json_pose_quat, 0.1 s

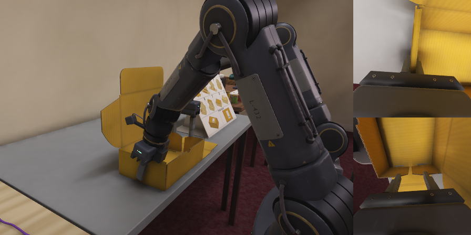R 508 -128 92, 1 0 -100, 100 2 1, 61. L 497 125 29, 31 1 -95, 1 -100 -1, 9. Base. Camera 94 635 396, 48 -83 -28, -86 -51 5
{"right": {"position": [0.508, -0.128, 0.092], "rotation": [0.001, 0.701, 0.713, 0.004], "gripper": 0.061}, "left": {"position": [0.497, 0.125, 0.029], "rotation": [0.004, -0.988, -0.005, -0.156], "gripper": 0.009}, "base": [0.000, 0.000, 0.000]}

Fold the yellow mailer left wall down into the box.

{"right": {"position": [0.507, -0.128, 0.082], "rotation": [-0.001, 0.701, 0.713, -0.002], "gripper": 0.063}, "left": {"position": [0.497, 0.126, 0.020], "rotation": [0.000, -0.987, -0.005, -0.158], "gripper": 0.005}}
